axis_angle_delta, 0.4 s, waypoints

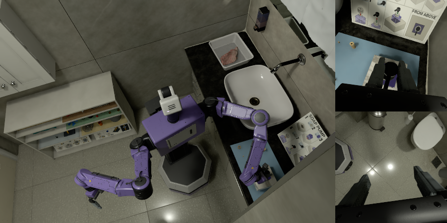R 192 -570 321, 44 1 -90, 65 -70 30, 94. L 529 345 178, 9 74 -67, 99 -12 0, 28. Base. Camera 664 -180 1705, -48 12 -87, 48 86 -14

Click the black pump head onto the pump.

right position: 0.1 0.0 0.0
left position: 0.0 0.1 -0.6; rotation: -0.95 0.25 0.17 0.2; gripper: 0.0
base: 0.0 0.0 0.0
